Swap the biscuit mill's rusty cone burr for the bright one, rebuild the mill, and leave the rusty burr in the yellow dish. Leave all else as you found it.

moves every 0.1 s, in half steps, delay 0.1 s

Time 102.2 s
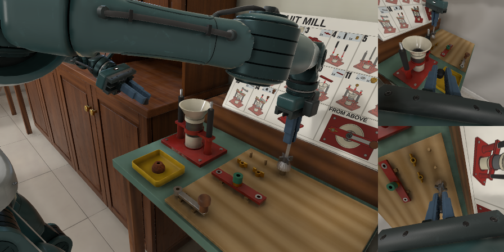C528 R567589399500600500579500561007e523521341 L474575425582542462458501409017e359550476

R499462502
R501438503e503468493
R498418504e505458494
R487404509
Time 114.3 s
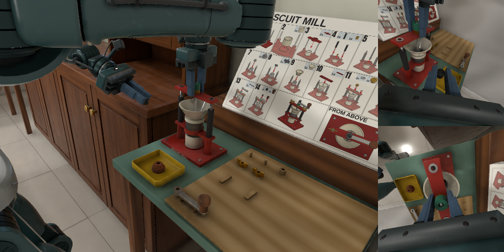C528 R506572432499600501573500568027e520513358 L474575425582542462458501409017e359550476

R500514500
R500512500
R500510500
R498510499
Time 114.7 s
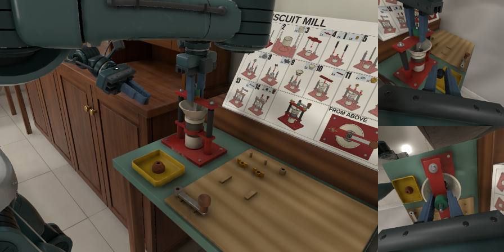C528 R506576432499600501573500568027e520514358 L474575425582542462458501409017e359550476

R498510499
hold
hold
hold
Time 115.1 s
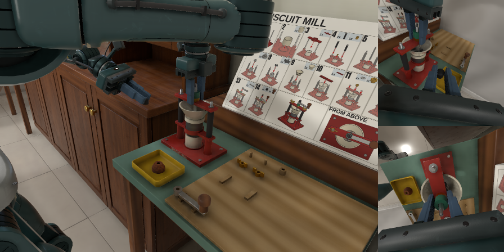C528 R506577432500600501573500568027e519515359 L474575425582542462458501409017e359550476

R500502500500498500517
hold
R500500500
hold
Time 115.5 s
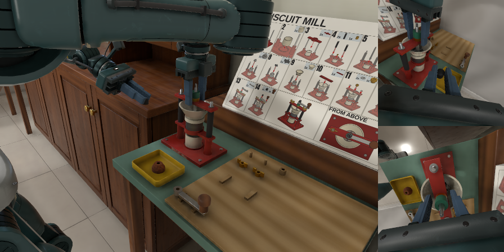C528 R506578432500600501573500569041e519515359 L474575425582542462458501409017e359550476

R500488500
R500468500
R500444500
R500424500
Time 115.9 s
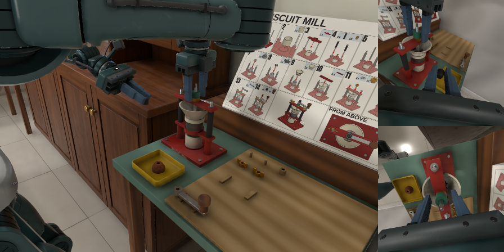C528 R506573432500600501573500569044e520514358 L474575425582542462458501409017e359550476

R510428494500502500500
R526454483
R548480468
R571496452
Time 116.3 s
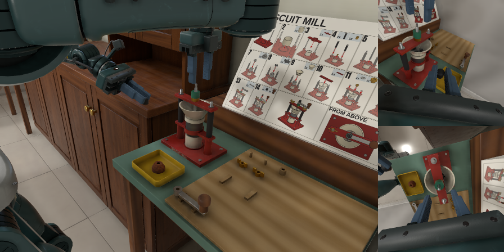C528 R510560429500600501573499568044e521508356 L473575425582542462458501409017e359550476

R584506440
R588512435498500499500
R587524437
R579542440e507510452
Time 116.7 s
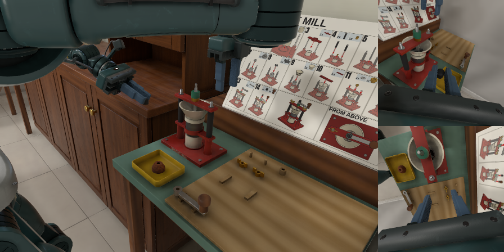C528 R528562416500600501573499568044e524509343 L474575425582542462458501409017e359550476

R568562446498500499490
R553580452
R541592460
R534598465500500500500
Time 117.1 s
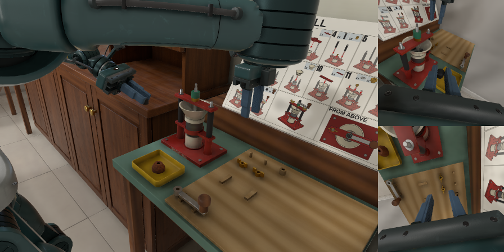C528 R542577405500600500573500568034e525513334 L474575425582542462458501409017e359550476

R528598469
R525596470
R523580475
R516558481
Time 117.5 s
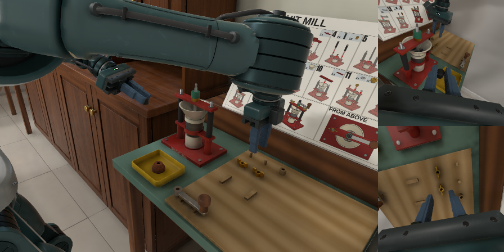C528 R548598399500600500574500568034e524521332 L474575425582542462458501409017e359550476

R509532491500498500500
R502512496
hold
hold
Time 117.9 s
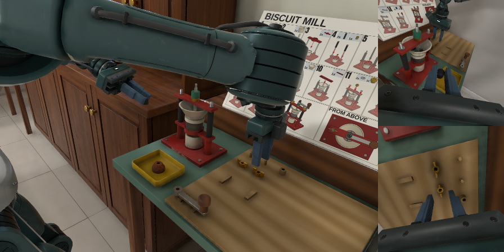C528 R550604397500600500573500568034e523525332 L474575425582542462458501409017e359550476

hold
R500512500
R501524498
R499536497
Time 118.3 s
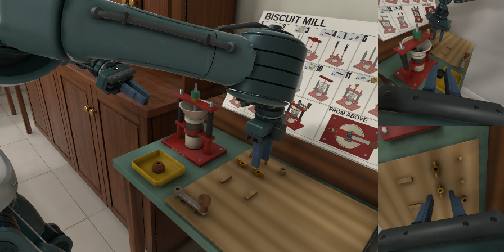C528 R550606397500600500573500568034e523525332 L474575425582542462458501409017e359550476

R498538499
R498532499
R498524499
R500514500
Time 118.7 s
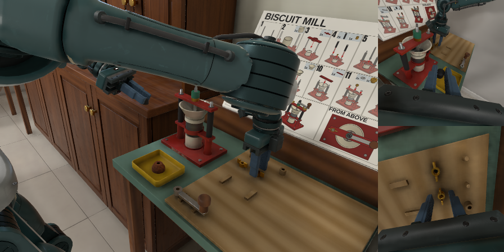C528 R550613396500600500573500568034e522529334 L474575425582542462458501409017e359550476

hold
hold
R500498500500500500466
hold
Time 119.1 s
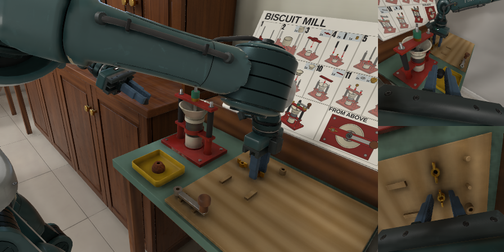C528 R550614397500600500573500568034e522529334 L474575425582542462458501409017e359550476

hold
hold
hold
hold
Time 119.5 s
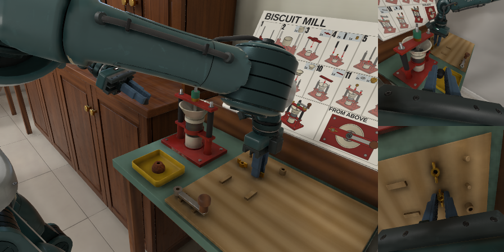C528 R550614397500600500573500568015e522529334 L474575425582542462458501409017e359550476

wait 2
R500482500
R500462500
R502434501
R502414501
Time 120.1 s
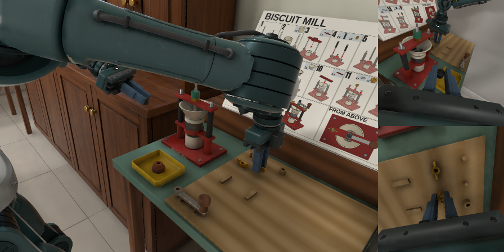C528 R550610397500600500573500568015e523528333 L474575425582542462458501409017e359550476

R500402500e509450482
R499400502e507450486
R492400507e503460488
R482404516
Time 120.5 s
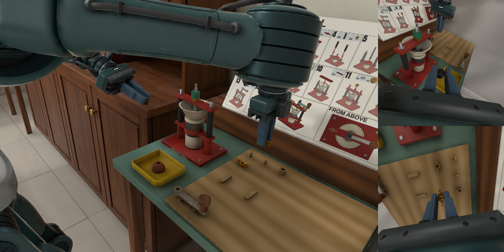C528 R549587397500600500573499568015e524518329 L474575425582542462458501409017e359550476

R462416529500496500500
R445432542500494500500
R431452552499494502500
R424468557499492502500
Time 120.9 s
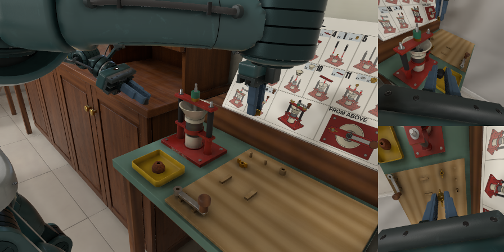C528 R540570404501600500571499571015e525512330 L474575425582542462458501409017e359550476

R421478560500492500500
R422480558502492501500
R431486552502494501500
R445496541500496500500
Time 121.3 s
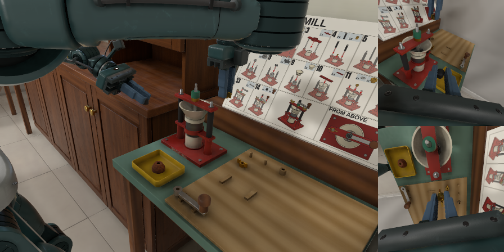C528 R525565414500600500567500574015e524510340 L474575425582542462458501409017e359550476

R468512525
R487524509502498501500
R496518503
hold
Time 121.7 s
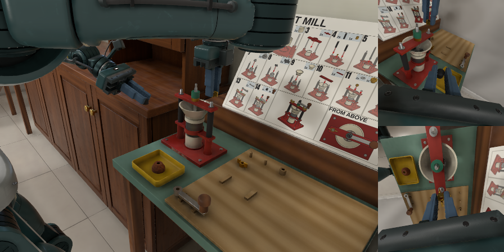C528 R517568420500600501565500576015e523511346 L474575425582542462458501409017e359550476

hold
hold
R501510498e500496504
R499520497
R501520498
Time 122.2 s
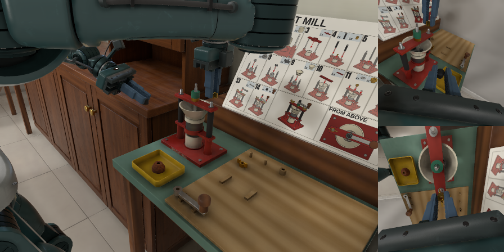C528 R517569420500600501565500576015e523511346 L474575425582542462458501409017e359550476

R500518500
R500516500
R500514500
R500510500
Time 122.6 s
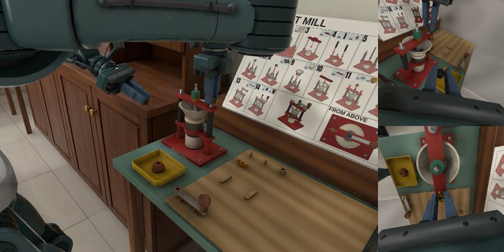C528 R517573420500600501565499576015e523513346 L474575425582542462458501409017e359550476

hold
hold
hold
R498504499499500502513
hold
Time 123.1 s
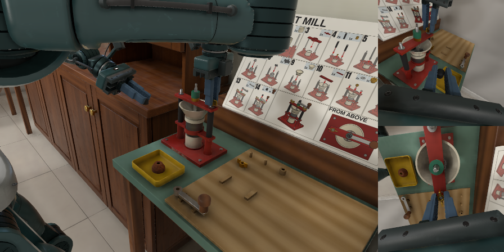C528 R517573420500600501565499576015e523513346 L474575425582542462458501409017e359550476

hold
hold
R505498494500502500500
R516496485500508500500
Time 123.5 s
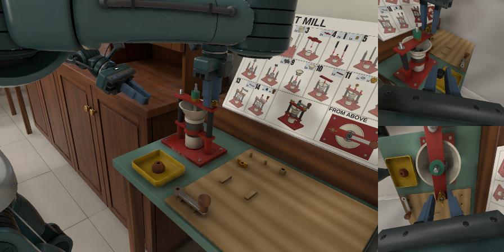C528 R517574420499600500565500576028e523513346 L474575425582542462458501409017e359550476

R523492480501514498500
R527492475501516498500
R527492484500512500472
R523494502
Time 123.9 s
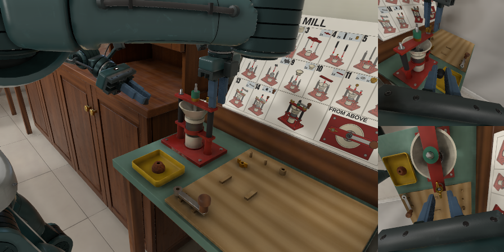C528 R521573416500600501571499570028e524513342 L474575425582542462458501409017e359550476

R515498516
R508498521
R504498515
R501500507
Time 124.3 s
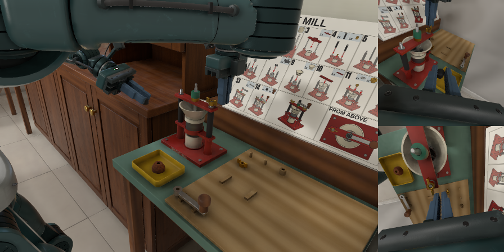C528 R525572418499600501573500568000e524512344 L474575425582542462458501409017e359550476

hold
hold
hold
R487500490
R473500478
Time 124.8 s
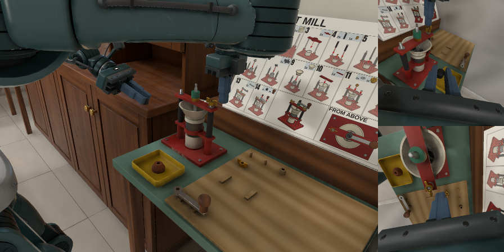C528 R525572419499600501573500568000e523512345 L474575425582542462458501409017e359550476

R460500477
R450500485
R449500505
R456500528
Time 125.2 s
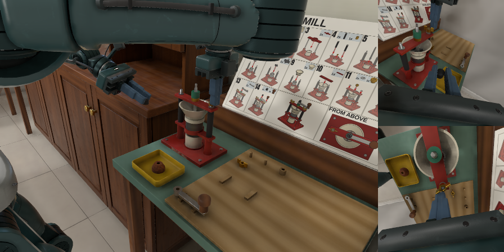C528 R517572415500600501573499568000e524513341 L474575425582542462458501409017e359550476

R476500546
R501498554
R528498540
R545500521
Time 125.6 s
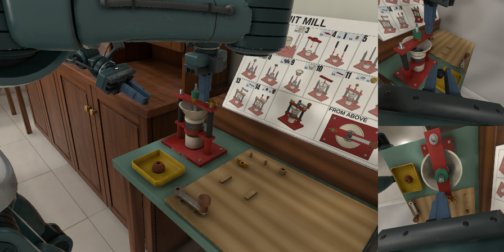C528 R512572423500600500573500568000e522513350 L473575425582542462458501409017e359550476

R549502494
R542502471
R523502456
R498502448
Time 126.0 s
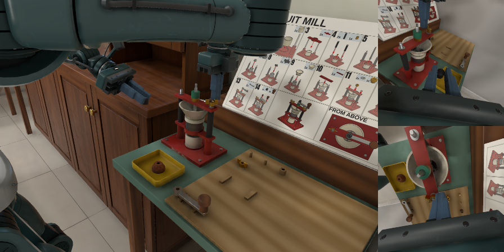C528 R520572424499600501573500568000e523513349 L473575425582542462458501409017e359550476

R471502458
R454500476
R449500505e498494513
R457500531e495492533
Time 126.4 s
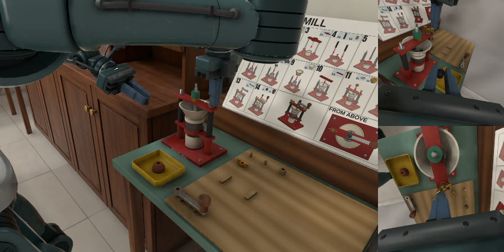C528 R518572415500600501573499568000e524513341 L474575425582542462458501409017e359550476

R478500547
R502500552
R530500539
R548500520
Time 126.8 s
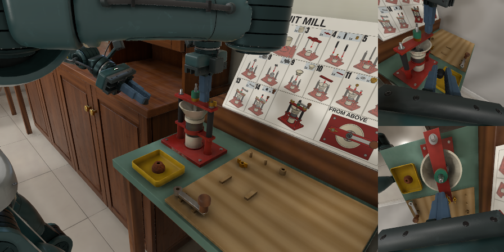C528 R512572423499600500573500568000e522512350 L473575425582542462458501409017e359550476

R549500494
R539500470
R520500452
R496502447
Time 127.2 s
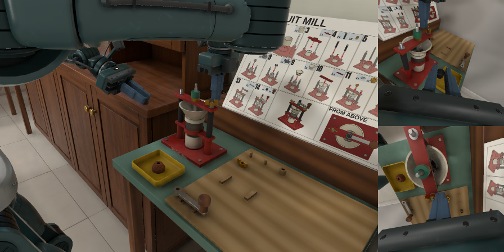C528 R521572423499600501573500568000e523513349 L473575425582542462458501409017e359550476

R468502460
R452500480
R450500507
R458500533
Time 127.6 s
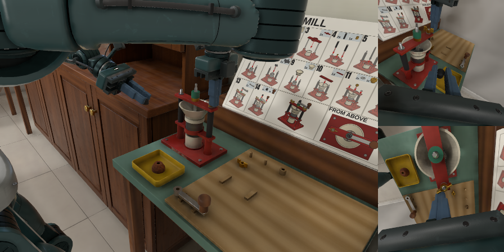C528 R517573415500600501573500568000e524513341 L474575425582542462458501409017e359550476

R480500548
R507498552
R533500538
R548500520
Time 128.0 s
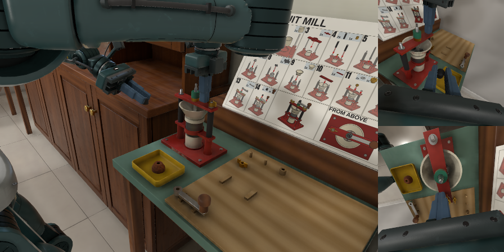C528 R513573423499600500573501568000e522513350 L473575425582542462458501409017e359550476

R548500492
R538500467
R517502450
R494502446
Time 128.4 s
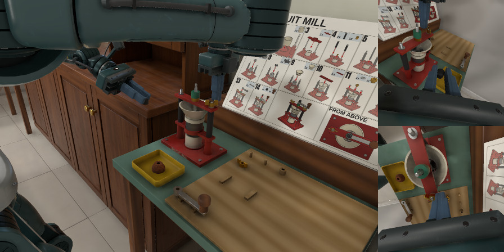C528 R521572423499600501573500568000e523513348 L473575425582542462458501409017e359550476

R470502461
R452502480
R449502509
R458500533e494496541
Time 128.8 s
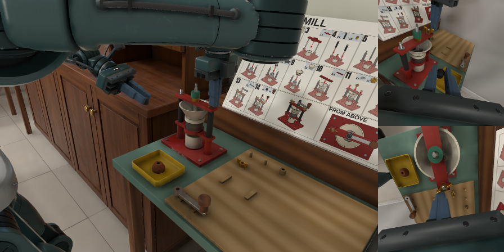C528 R517573415500600501573499568000e524513341 L474575425582542462458501409017e359550476

R480500548e491492551
R507500552e490496549
R534500536e493500528
R550500517e498500510
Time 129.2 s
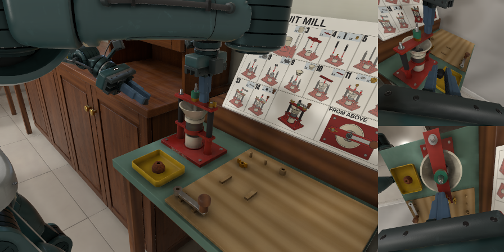C528 R512573422500600500573500568000e522513350 L473575425582542462458501409017e359550476

R549500490e503504484
R540502468e507504466
R526500464e508496464
R512502470e506498469
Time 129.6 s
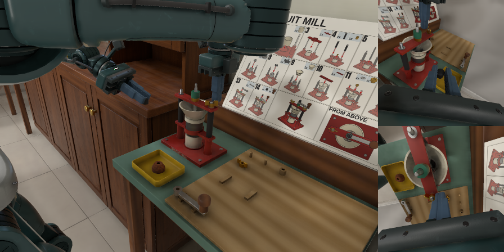C528 R522573423499600501573500568000e523513348 L473575425582542462458501409017e359550476

R498500481
R491500487
R490500489
R490500489
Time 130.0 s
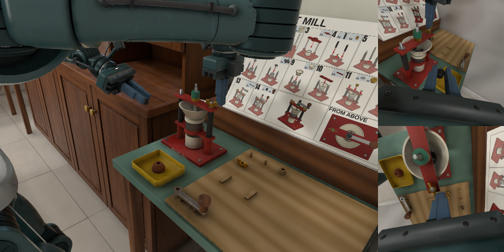C528 R523573419500600501573499568000e524513344 L474575425582542462458501409017e359550476

hold
hold
hold
R504498502
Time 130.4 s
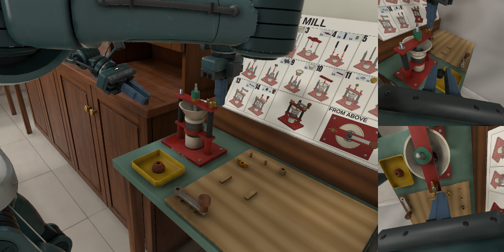C528 R522573418500600502573499568000e524513343 L474575425582542462458501409017e359550476

R514494507
R523480502
R531472490500500500534
R549478470
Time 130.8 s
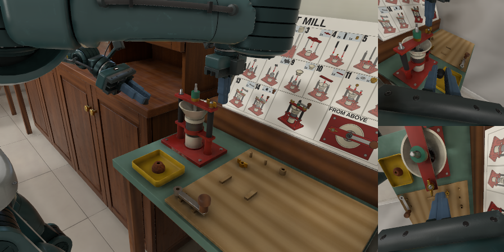C528 R525571419500600501573500568000e523512344 L474575425582542462458501409017e359550476

R565496456498500499500
R564528453
R552560460
R527586475
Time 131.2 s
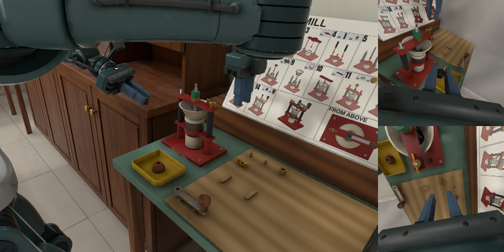C528 R537571411500600500573500568030e524512338 L474575425582542462458501409017e359550476

R508602488498500499500
R497608496
R495600496
R497576496
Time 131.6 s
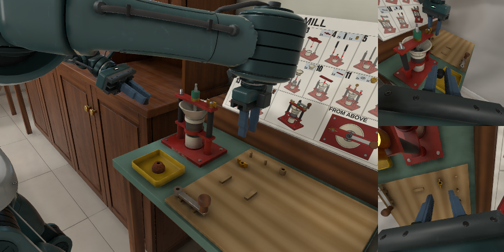C528 R541592408500600499573501568034e524521338 L474575425582542462458501409017e359550476

R498548499
R498522499
hold
R500500500
